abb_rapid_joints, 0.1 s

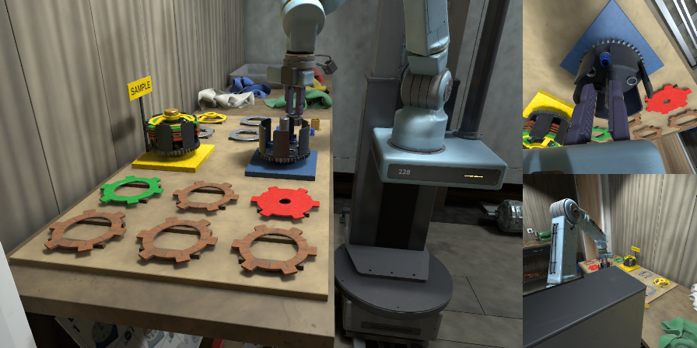R joints 29 23 -23 106 -6 61 -41, 380 -342 139, 0 -1 -100, 54 84 -1, 17. Torso joints 425. Base. Camera 1194 -283 343, -90 -15 -41, -17 99 0
MoveAbsJ [29.2,23.2,-23.0,106.0,-5.6,61.3,-40.9], vmax, fine, tool0;
g_MoveTo 16.6;
Set_torso [424.7];
Set_base [0.0,0.0,0.0];

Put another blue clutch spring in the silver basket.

MoveAbsJ [28.2,21.3,-25.3,105.9,-6.8,64.5,-35.9], vmax, fine, tool0;
